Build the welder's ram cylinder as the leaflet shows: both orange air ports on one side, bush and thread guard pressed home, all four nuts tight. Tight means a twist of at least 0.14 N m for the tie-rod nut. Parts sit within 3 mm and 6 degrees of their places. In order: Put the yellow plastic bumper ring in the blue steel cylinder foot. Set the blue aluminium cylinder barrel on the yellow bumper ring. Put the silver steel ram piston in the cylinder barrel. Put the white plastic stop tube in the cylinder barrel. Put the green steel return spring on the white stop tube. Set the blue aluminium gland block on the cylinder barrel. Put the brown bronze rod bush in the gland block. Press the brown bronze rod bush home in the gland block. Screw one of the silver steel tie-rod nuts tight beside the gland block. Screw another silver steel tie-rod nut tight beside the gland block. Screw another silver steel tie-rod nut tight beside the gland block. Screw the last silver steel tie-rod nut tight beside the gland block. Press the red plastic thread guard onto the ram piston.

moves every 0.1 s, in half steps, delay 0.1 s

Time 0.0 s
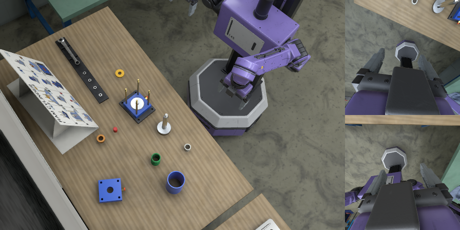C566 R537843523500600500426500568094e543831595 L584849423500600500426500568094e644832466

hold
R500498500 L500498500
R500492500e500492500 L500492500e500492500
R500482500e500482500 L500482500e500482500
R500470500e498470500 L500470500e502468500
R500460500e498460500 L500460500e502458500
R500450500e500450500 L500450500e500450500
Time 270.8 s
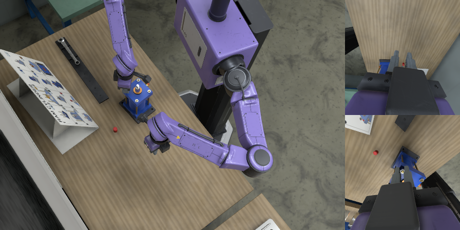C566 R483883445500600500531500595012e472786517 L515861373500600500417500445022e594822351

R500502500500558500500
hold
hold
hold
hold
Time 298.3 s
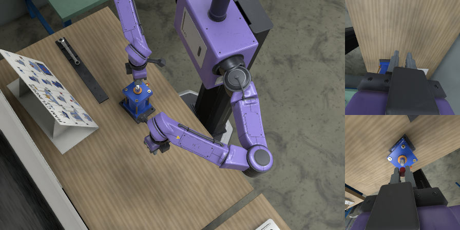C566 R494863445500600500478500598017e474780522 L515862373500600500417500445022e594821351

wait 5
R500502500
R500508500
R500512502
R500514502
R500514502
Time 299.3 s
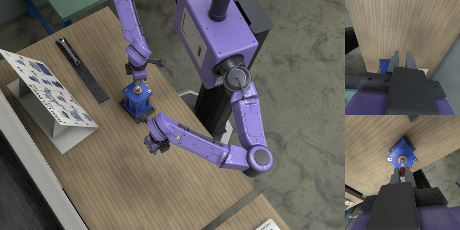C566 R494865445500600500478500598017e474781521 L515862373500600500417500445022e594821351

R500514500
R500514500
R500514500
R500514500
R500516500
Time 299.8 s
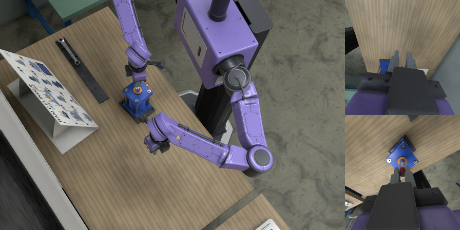C566 R494868445500600500478500598017e474782521 L515862373500600500417500445022e594821351

R500516500
R500516500
R500514500e494512498
R500514500
R500512500
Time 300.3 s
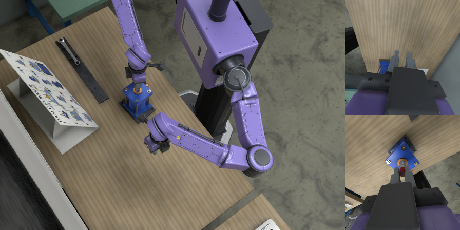C566 R494871445500600500478500598017e473784520 L515862373500600500417500445022e594821351

R500508500
hold
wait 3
R500502502
R500506502
R500510502
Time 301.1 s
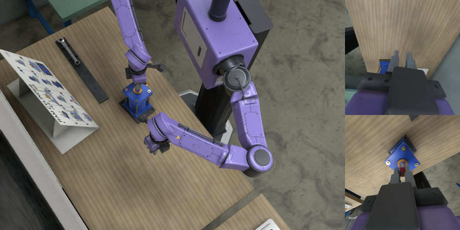C566 R494872445500600500478500598017e473784519 L515862373500600500417500445022e594821351

R500512500
R502512500
R500514500
R500514500
R500514500
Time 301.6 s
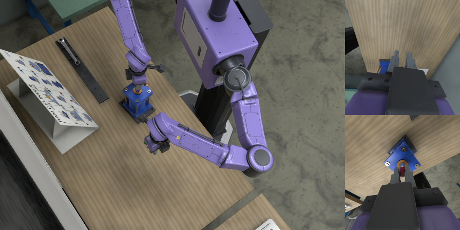C566 R494874445500600500478500598017e473785518 L515862373500600500417500445022e594821351

R500516502
hold
hold
hold
R500508502500500500518
R500502502
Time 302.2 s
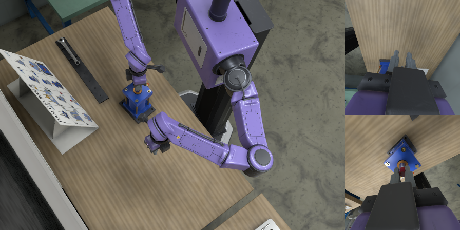C566 R494875445500600500478500598017e473785518 L515862374500600500416500445022e594821351

R498496498
R500490498
hold
hold
hold
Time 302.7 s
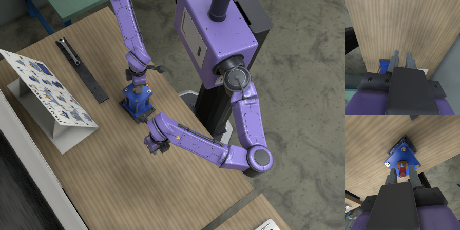C566 R494875445500600500478500598035e473785518 L515861373500600500417500445022e594821351

hold
hold
R500500502
hold
hold
hold
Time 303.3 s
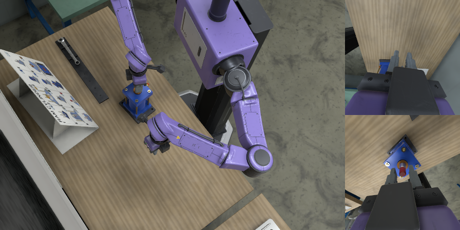C566 R494875445500600500478500598035e473785518 L515862373500600500417500445022e594821351

R500478500e500496508
R500456502500500500503e503486516
R497430514e506474534
R494420532500500500509e507466554
R484426563e505466582
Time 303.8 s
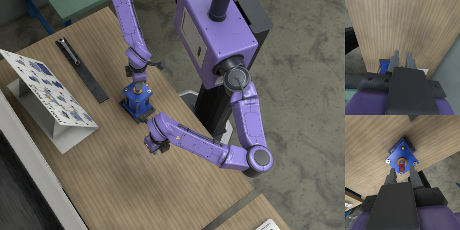C566 R494866447500600499478500598047e473781523 L515862373500600500417500445022e594821351

R479440593500500498510e502476608
R471458619e503488630
R469470630502500498509e506502643
R470476633e514512645
R473480625502500500504e520522639
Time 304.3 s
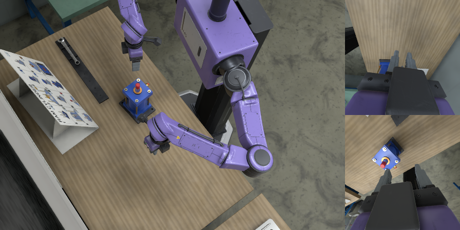C566 R489856469500600499478501598066e475779549 L515862374500600500417500445022e595821351

R478484603e524522616
R484488577e521522587
R491494548
hold
hold
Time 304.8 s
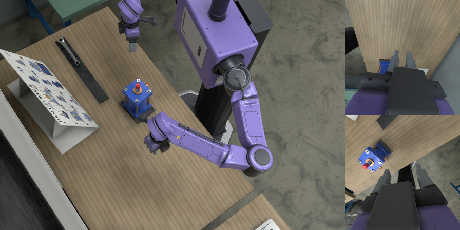C566 R486854484500600499478501598070e479783567 L515861374500600500417500445022e594821351

hold
hold
hold
hold
hold
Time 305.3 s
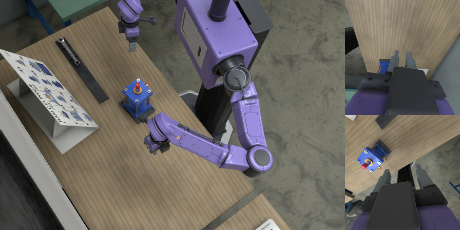C566 R486854484500600500478500598070e479783567 L515861373500600500417500445022e594821351

hold
hold
hold
hold
hold
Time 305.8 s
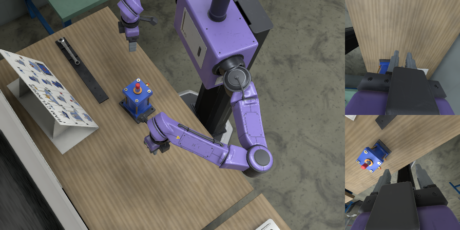C566 R486854484500600500478500598070e479783566 L515862373500600500417500445022e594821351

done
